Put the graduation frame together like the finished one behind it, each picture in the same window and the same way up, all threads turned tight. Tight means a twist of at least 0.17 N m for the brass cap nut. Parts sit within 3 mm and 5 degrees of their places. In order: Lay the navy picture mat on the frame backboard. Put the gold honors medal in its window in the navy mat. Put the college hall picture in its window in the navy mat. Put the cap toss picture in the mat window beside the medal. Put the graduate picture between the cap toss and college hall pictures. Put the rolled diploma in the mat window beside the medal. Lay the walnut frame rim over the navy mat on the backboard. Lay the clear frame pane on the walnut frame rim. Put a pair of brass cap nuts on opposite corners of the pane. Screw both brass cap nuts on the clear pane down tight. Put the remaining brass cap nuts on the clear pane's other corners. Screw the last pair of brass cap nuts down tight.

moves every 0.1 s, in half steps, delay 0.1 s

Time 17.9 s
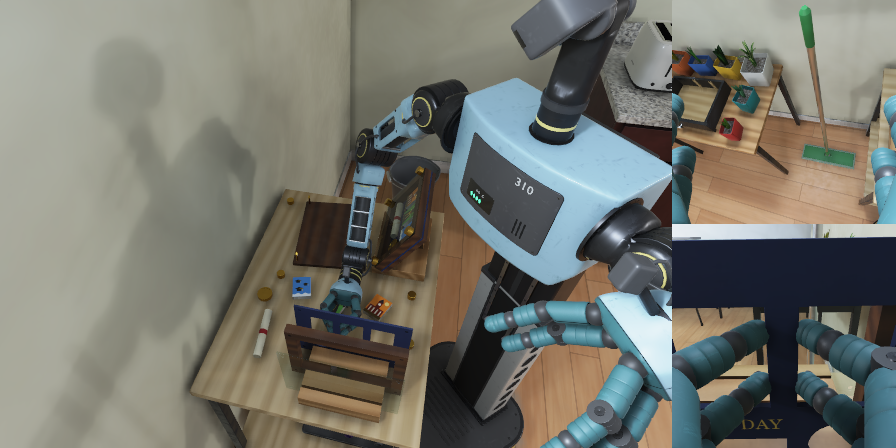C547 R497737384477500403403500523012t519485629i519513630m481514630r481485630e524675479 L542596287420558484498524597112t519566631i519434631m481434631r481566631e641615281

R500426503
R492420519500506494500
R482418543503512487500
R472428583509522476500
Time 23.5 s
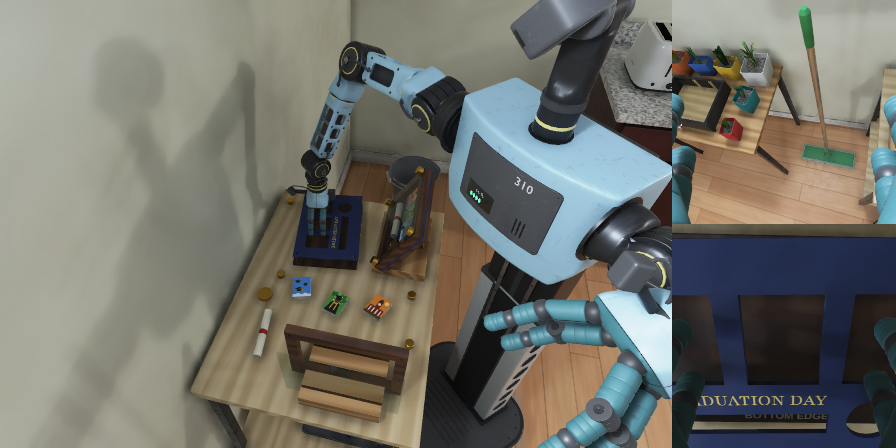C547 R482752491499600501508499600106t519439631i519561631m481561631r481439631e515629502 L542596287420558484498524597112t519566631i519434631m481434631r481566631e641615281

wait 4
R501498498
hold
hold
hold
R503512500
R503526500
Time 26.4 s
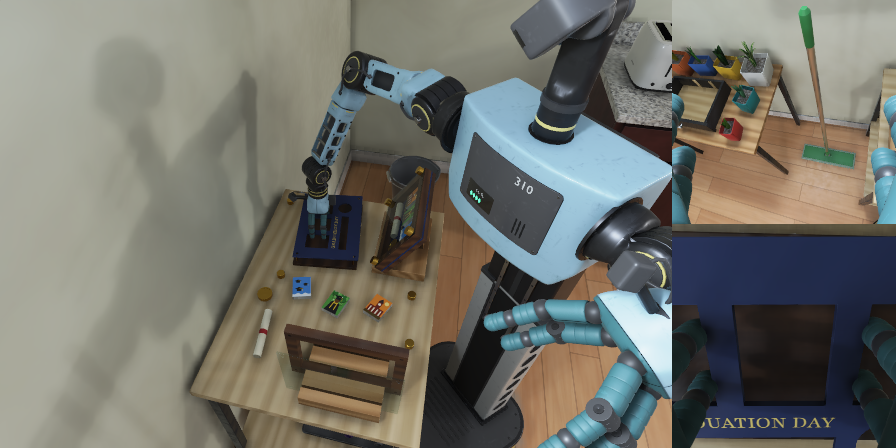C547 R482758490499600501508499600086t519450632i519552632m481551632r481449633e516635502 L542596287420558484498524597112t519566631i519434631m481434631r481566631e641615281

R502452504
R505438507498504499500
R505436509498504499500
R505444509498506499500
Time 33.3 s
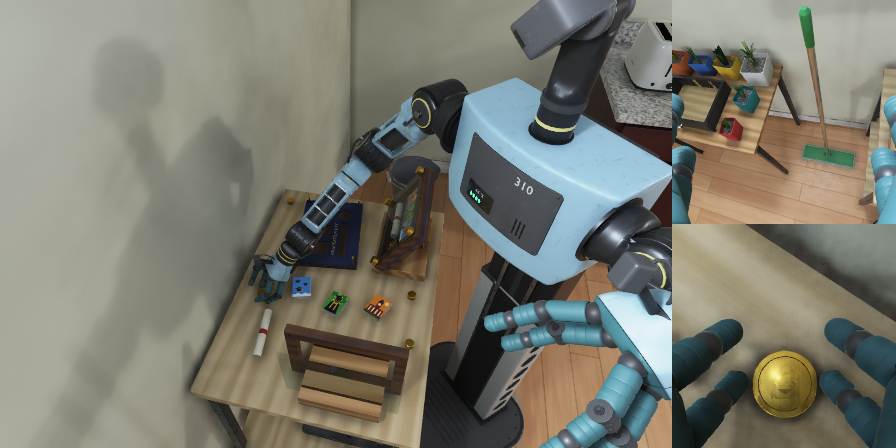C547 R440766430441577474459500591043t519470631i519529631m481529631r481471631e524677477 L542596287420558484498524597112t519566631i519434631m481434631r481566631e641615281

Rt500504499i500493498m500493498r500507498
Rt500508498i500488497m500487497r500513497
Rt500509498i500486496m500485496r500515496
hold
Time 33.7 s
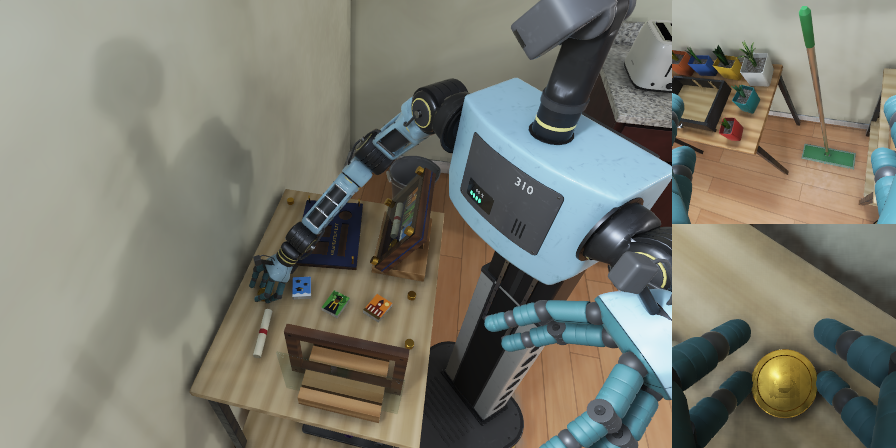C547 R440766430441577474460500591028t519477630i519521629m481527631r481473631e524677477 L542596287420558484498524597112t519566631i519434631m481434631r481566631e641615281

Rt500495501i500508502m500499500r500501500
Rt500494502m500499501
Ri500510503
R502496501t500498501
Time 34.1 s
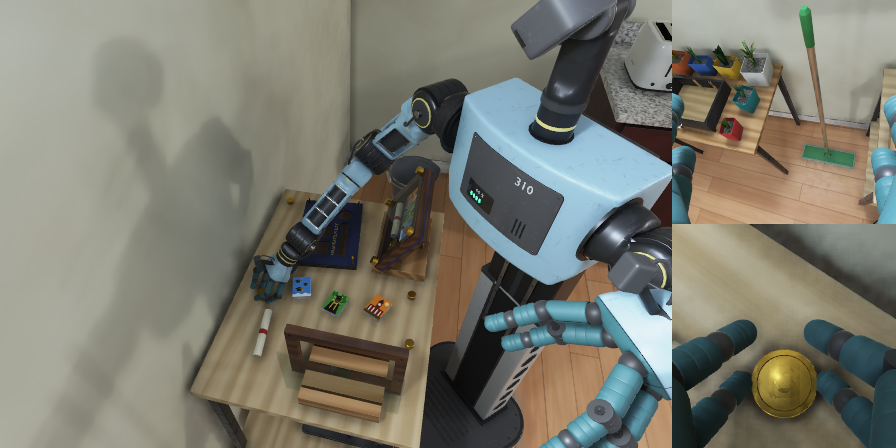C547 R440766430441577474460500591032t519475631i519523630m481528631r481472631e524677477 L542596287420558484498524597112t519566631i519434631m481434631r481566631e641615281

R502482501m500497500r500503500e511500509
R503462505501498498500m500496500e513494522
R511436515506494492500e504468548
R521416531514490483500m500496499r500504500
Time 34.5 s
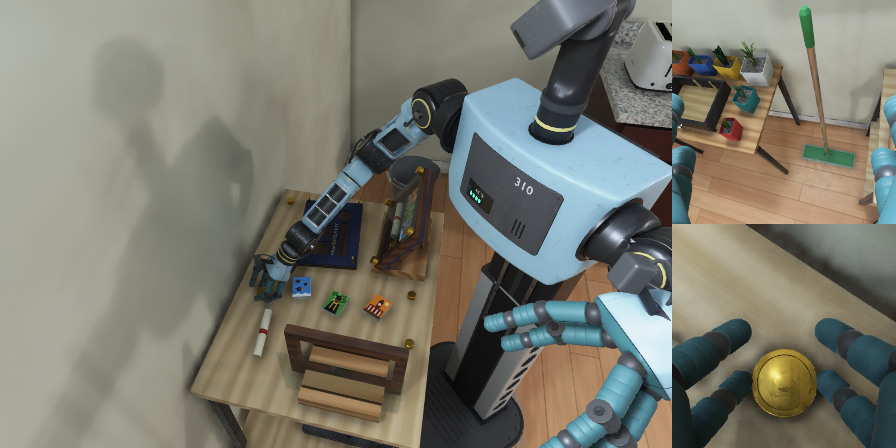C547 R440764430442577474460500591036t519474631i519526631m481528632r481472631e525677478 L542596287420558484498524597112t519566631i519434631m481434631r481566631e641615281

R542400556519484474500m500495499
R562396578521480468500r500505499
R583406601521478468500
R597420615519476469500m500495499
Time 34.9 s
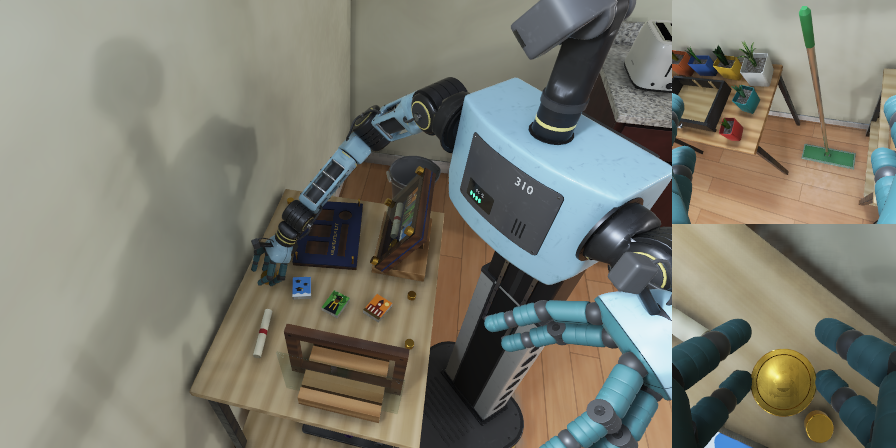C547 R445751437451584477454497589036t519474631i519526631m481528632r481472632e522664491 L542596287420558484498524597112t519566631i519434631m481434631r481566631e641615281

R604438622513478475500r500506499
R606452626508478478500m500495498e429274503 Le502498501
R608466627504478483500m500494498
R610476634500480487500
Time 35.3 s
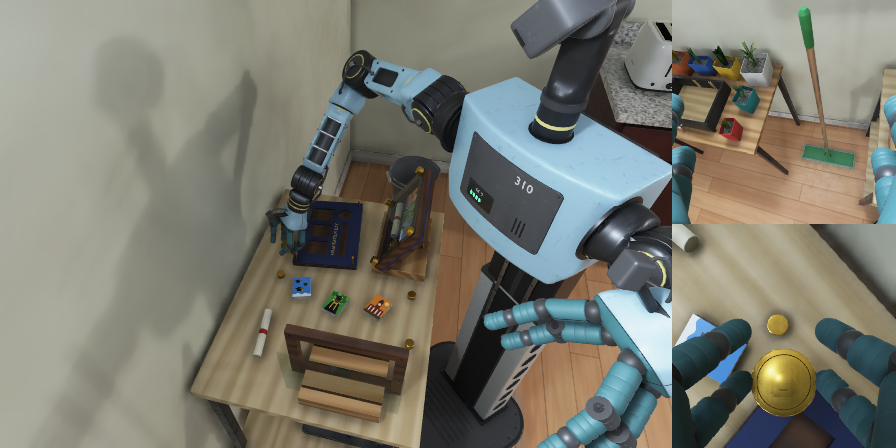C547 R462740458466592479442497581036t519474631i519526631m481528631r481472632e512625500 L542596288420558484498524597112t519566631i519434631m481434631r481566631e641615281

R608484635496482492500r500507498
R605496630494486495500
R606510623490486499500e557490532
R607526624486484504500m500493499r500507498e548510527
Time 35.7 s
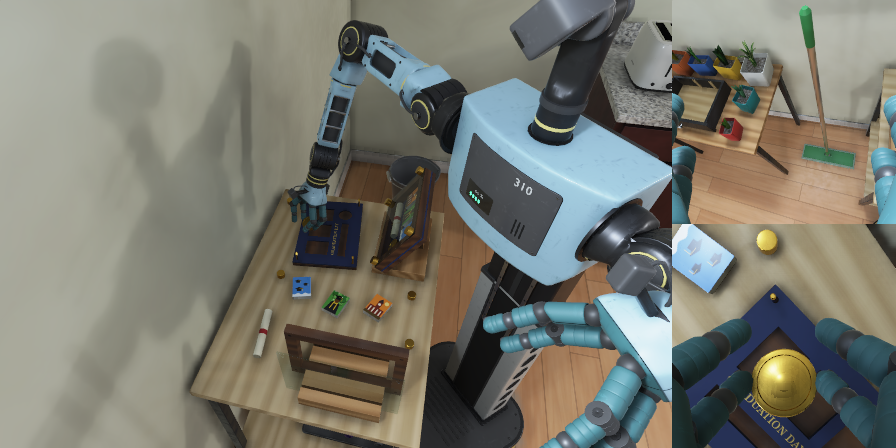C547 R474737475472593475435500576036t519474631i519526631m481528631r481472631e516616502 L542596287420558484498524597112t519566631i519434631m481434631r481566631e642615281

R606544626483482511500e521538515
R602562625479478519500
R591576616477478525500r500507499
R570580598478478529500m500492498r500508499
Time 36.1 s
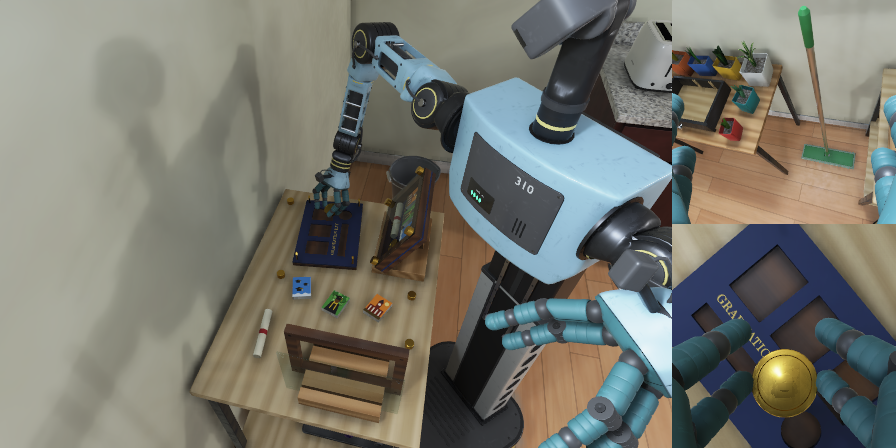C547 R493745496471588462427505568036t519474631i519526631m481528631r481473631e520624505 L543596287420558484498524597112t519566631i519434631m481434631r481566631e642615281

R550572571481482529500
R532554543485486524500m500491498
R522534521490492515500
R512518507495496509500
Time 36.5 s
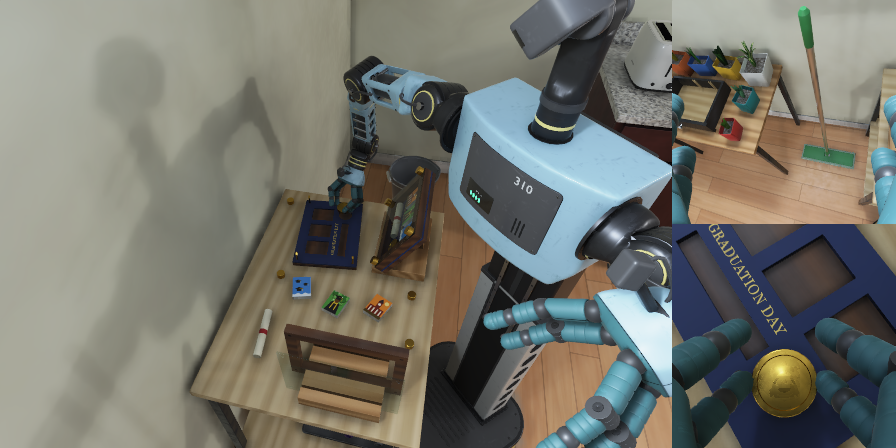C547 R500755507464579451421502561036t519474631i519526631m481527631r481473631e517642501 L542596288420558484498524597112t519566631i519434631m481434631r481566631e642615281

Rr500509498
hold
Rm500491498
hold
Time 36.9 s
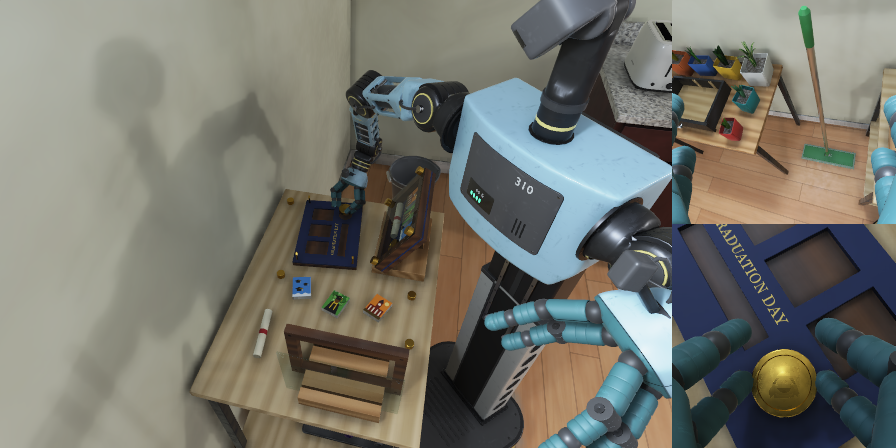C547 R501757508462577448420500559036t519474631i519526631m481527631r481473631e519648499 L542596287420558484498524597112t519566631i519434631m481434631r481566631e642615281

Rm500490498r500510498
R501500498501500498500
R500502497507500495500
R500506497514500493500r500510497
R498512496518500491500m500490498
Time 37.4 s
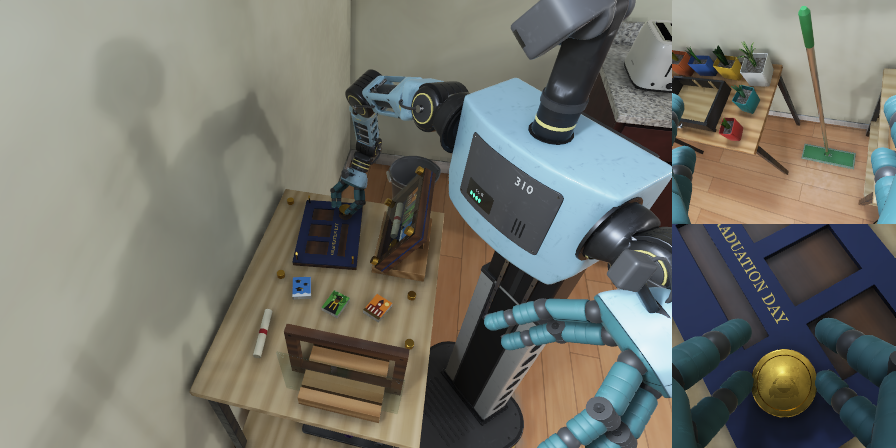C547 R501757508463579450420500560036t519474631i519526631m481527631r481473631e518647499 L542596287420558484498524597112t519566631i519434631m481434631r481566631e642615281

R498516496516500493500
R501518496m500489498
R503516497r500511498
R501512498
